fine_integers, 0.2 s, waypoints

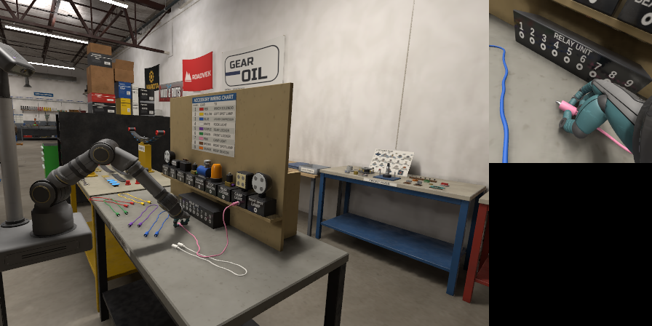R 542 -117 882, -2 41 -91, 100 6 0, 2, tips 15 28 90, 15 49 91, 5 37 56. Base. Camera 11 -1221 1383, 63 76 -15, 77 -64 4
54248,-11682,88160,-19205,-20501,-4088,243,1450,2791,8973,1522,4936,9096,507,3650,5614,0,0,0

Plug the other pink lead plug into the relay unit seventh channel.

54244,-11681,92225,-19207,-20506,-4081,0,1650,4286,8161,1821,3539,8282,507,3650,5414,-2,24,-1
